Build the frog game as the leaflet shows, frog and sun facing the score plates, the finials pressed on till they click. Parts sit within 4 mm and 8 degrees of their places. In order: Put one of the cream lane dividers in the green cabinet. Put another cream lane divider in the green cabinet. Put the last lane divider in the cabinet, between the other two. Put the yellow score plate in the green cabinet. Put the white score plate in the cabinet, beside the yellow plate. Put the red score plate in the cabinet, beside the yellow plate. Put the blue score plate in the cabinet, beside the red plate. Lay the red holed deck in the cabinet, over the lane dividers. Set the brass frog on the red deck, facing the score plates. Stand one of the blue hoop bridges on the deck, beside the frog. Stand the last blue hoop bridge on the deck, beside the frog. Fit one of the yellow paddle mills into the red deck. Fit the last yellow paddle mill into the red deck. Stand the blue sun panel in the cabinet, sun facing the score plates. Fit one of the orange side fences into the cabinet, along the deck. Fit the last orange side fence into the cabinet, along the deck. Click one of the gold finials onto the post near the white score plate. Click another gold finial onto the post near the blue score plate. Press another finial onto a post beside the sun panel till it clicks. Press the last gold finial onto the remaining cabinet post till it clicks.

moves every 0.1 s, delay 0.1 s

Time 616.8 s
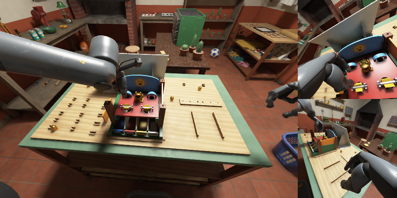C546 R612573309462591481457501590030t517523623i526570624m506570624r487540567e622577225 L469584343512598484537481409022t517472624i525434625m506434625r487459566e400501278 E503546

L474504501496470498500e501498498
L474504501496470498500e500499499
L475504501497471498500e494508501
L475506501497471498500e493510502
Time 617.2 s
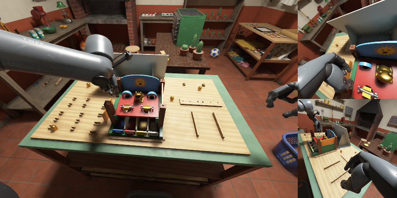C546 R612573309462591481457501590030t517523623i526570624m506570624r487540567e622577225 L458586343522597487572475435022t517472624i525434625m506434625r487459566e399502277 E503546

L474509501497470498500
L475512501497470498500
L476521501497472498500e496511506
L478531501497474498500e494517509
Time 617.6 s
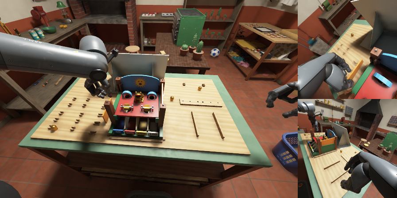C546 R612573309462591481457501590030t517523623i526570624m506570624r487540567e623577225 L447590344529595495592470474022t517472624i525434625m506434625r487459566e397506278 E503546

L483538500498480498500e497516511
L490539500499489499500
L496529500500496500500
L500513500500499500500
